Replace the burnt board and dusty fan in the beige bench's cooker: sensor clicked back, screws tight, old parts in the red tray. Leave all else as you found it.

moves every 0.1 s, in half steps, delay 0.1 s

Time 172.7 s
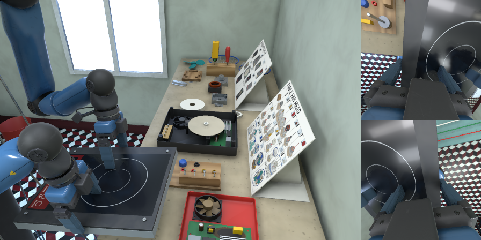C533 R442636358513598513485515402094e362611338 L451636406508598482482484403094e383611453

B501506500
B501508500
B501509500
B501509500
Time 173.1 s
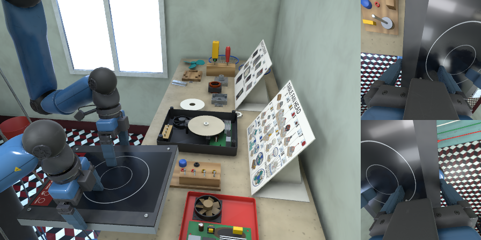C533 R443636361513598513485515402094e363611340 L452636409508598482482484403094e384611456

B501509500
B501510500
B501510500
B501510500
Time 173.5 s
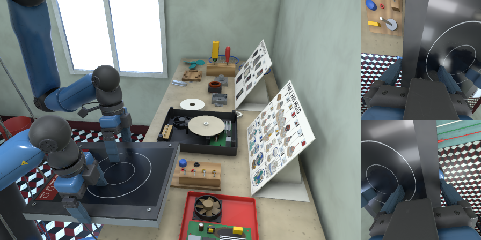C533 R444636365513598513485515402094e364611344 L453636413508598482482484403094e385611460

B501510500
B501510500
B501510500
B501510500
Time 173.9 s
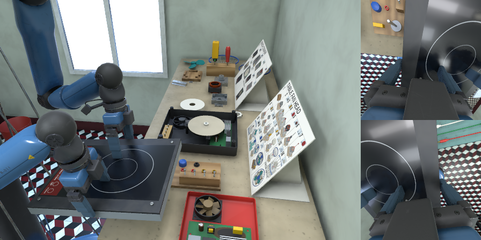C533 R446636369513598513485515402094e366611349 L454636417508598482482484403094e386611464

B501510500
B500509500
B500508500
B501507500
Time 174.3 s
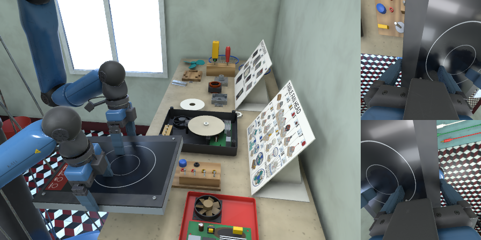C533 R447636374513598513485515402094e367611353 L455636422508598482482484403094e387611468

B501506500
B501505500
B500504500
B500503500
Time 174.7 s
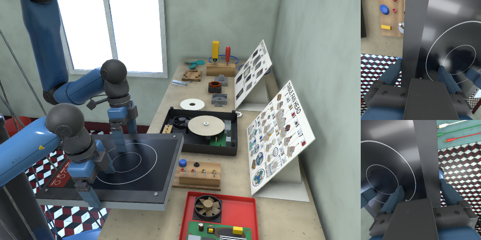C533 R447636376513598513485515402094e368611356 L456636424508598482482484403094e388611471

B500502500
hold
B501506500
B502516500
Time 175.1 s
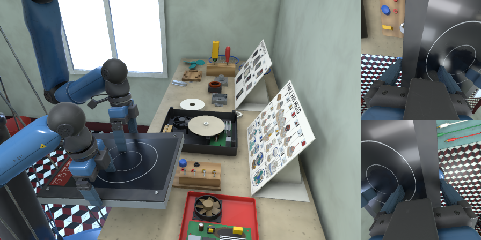C533 R447636377513598513485515402094e368611357 L456636425508598482482484403094e388611472

B502526499
B502528499
B502522500
hold
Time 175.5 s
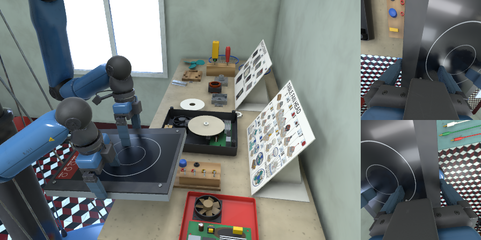C533 R450636386513598514485516402094e370611366 L459636434508598483481484403094e391611481

B501501500
B501500500
B501503500
B501505500
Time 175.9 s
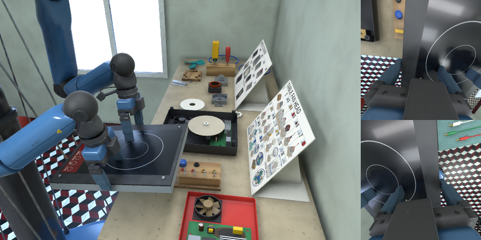C533 R451636389513598513485515402094e371611368 L460636437508598482481484403094e392611484

B502507500
B502509500
B502510500
B503510500
